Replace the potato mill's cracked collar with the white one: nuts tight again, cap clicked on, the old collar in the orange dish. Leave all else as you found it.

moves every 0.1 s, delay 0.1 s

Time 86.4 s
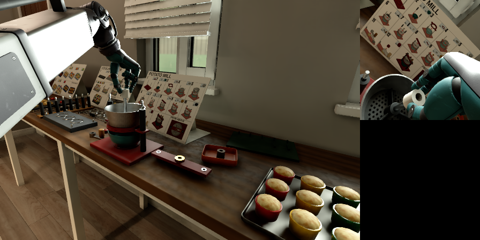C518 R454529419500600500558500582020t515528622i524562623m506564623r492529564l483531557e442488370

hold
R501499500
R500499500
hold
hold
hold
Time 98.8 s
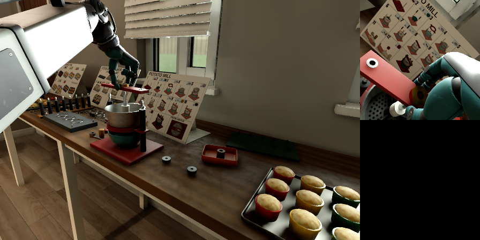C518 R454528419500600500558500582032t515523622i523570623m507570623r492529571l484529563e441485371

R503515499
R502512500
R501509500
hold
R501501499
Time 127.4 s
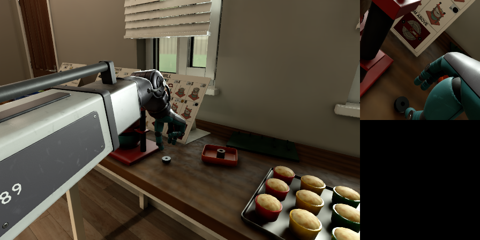C518 R493570394500600500554500584040t515520622i524575623m507576623r492532578l482532570e474522345

hold
hold
R501502500
R500511499
R500521499
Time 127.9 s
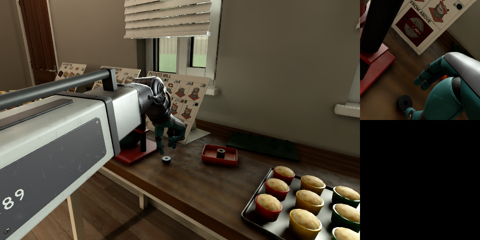C518 R494573394500600500554500584040t515520622i524575623m507576623r492532578l482532570e474525345

R500523499
R501519500
R501511500
hold
hold
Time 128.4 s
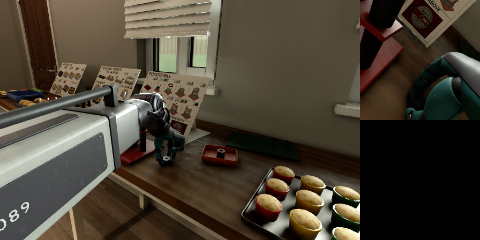C518 R493582394500600500554500584040t515520622i524575623m507576623r492532578l482532570e474533344

hold
Rt500503500i500498500m500496499
Rt500504500i500496500m500494499
Rt500504500m500494500
Rt500504500i500497500m500496500
Rt500504500i500496500m500496500
Rt500504500m500495500
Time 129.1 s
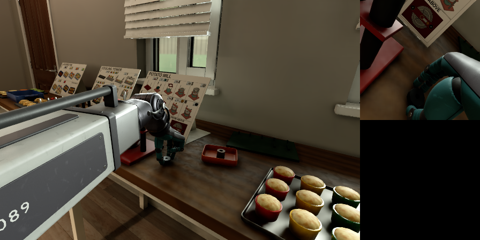C518 R493582394500600500554500584031t515524622i524571623m507569623r492532578l482532570e474533344

Rt500504500i500496500
Rt500499500i500496500m499500500
Rm500501500
Ri500496500
Rt501507499i500499500m500497499
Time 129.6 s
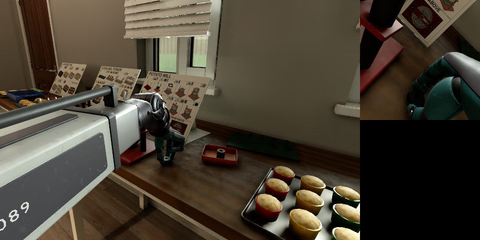C518 R493582394500600500554500584026t515525622i524566623m506567623r492532578l482532570e474533344

Rt501511497i499498499m500494498r500499496l501500497
R501493500t501509498m500496499l501499496
R501482500i499496499m500495499r500499496
R500468500t500508498i500494499r500499496l501499496
R499457501t500510498m499493498r500499496l501500496
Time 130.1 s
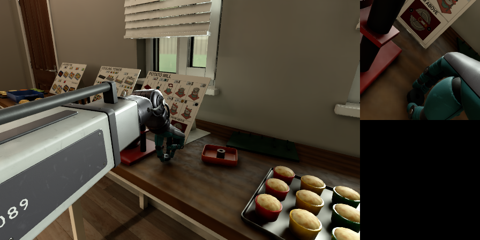C518 R493578394500600500554500584023t515528622i523566623m507566623r492531575l483531567e474530344

R497450503t500511497i499494499r500499496
R494449505t501513497i499494499r500499496l501500496
R491449506t501514495i499493498m500493497r500499496l501500496
R490449506t501515495m500492497r500499496l501500496
R489449507r500499496
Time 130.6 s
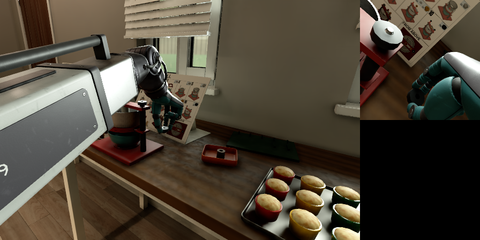C518 R490552396500600500554500584022t515528622i524565623m506565623r492529569l483531560e472509346

R486451509r500500496l500500498
R480455513499501500500r500500496
R472462518
R465472523500501500500
R460482526
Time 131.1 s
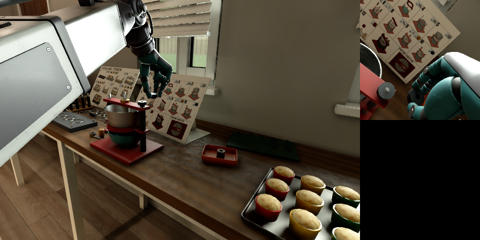C518 R480527402500600500555500584022t515528622i524565622m506565623r492529565l483531557e463487354

R457490527500501501500
R456494527500501501500
R456495528
R457495527500501500500
R458495527
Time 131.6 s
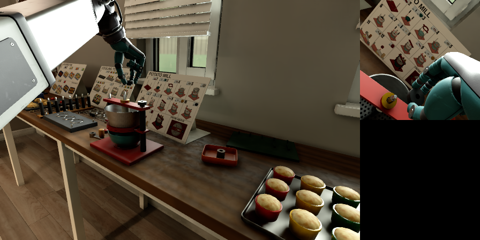C518 R457521417500600500557500582022t515528622i524565622m506565623r492529565l483531557e444481369

R459495526501501501500
R467500521
R479508513
R490510507
R497505503t501512497i498494499m500493498r499500498
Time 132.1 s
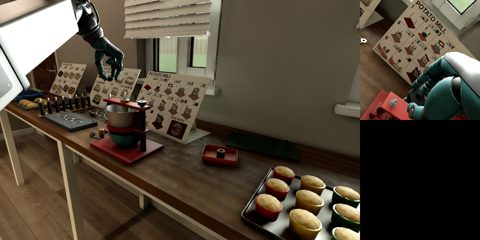C518 R437521430500600500558500582022t515528622i524565622m506565623r492529565l483531557e427480381

Rt500510497i499495499m500494498
hold
Ri499495499
R501505500
R500516502
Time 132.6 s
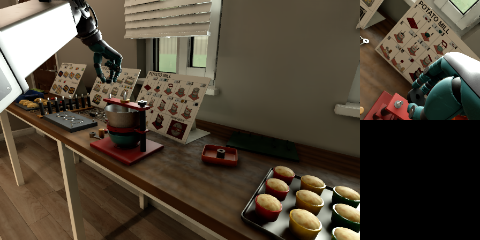C518 R436522430500600500558500582022t514528622i524565623m506565623r492528564l483531556e426481382

R500521503
R500520502
R501514500
R502508500
R502503501
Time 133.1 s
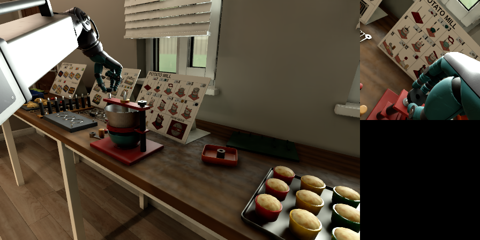C518 R436531431500600500558500582022t514528622i523565623m506565623r492528564l483531556e426489382

R501501502
R499500501
R499500499
R501501498
R503501498
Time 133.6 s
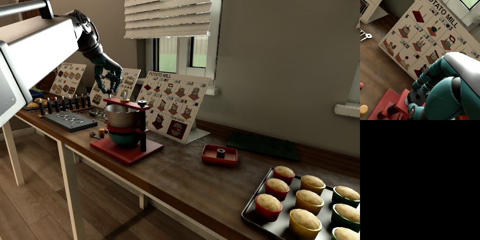C518 R436532431500600500558500582022t514528622i523565623m506565623r492528564l483531556e426490382

R503501499
R501502500
R500502501
hold
R501500500t502510498
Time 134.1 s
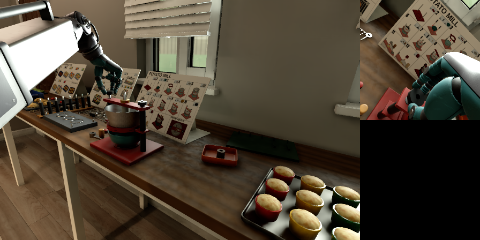C518 R436533431500600500558500582022t514528622i523565623m506565623r492528564l483531556e426491382

hold
hold
R501503500
R501506500
R501505500
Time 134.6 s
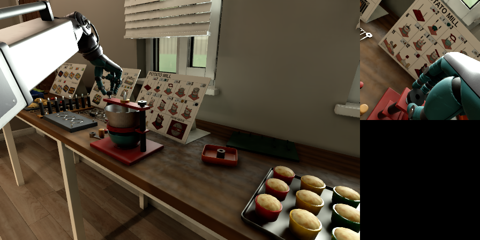C518 R436534431500600500558500582022t515528622i523565623m506565623r492528564l483531556e426491382

hold
R501500500t501512496i499494499m500493497
Rt501511497
Rt501509497i499496499m500495498
Rt500503500i500499500m500498500r500500499
Rt500499500i500501500m500501500r500500499
Rr499500500
Rt500499500i500501500m500501500r499500500
Rt500499500i500501500m500501500r500500499
Rt500497500i500503500m500503500r500500499
Rt501494500i500507500m500508500r500500503l500500503
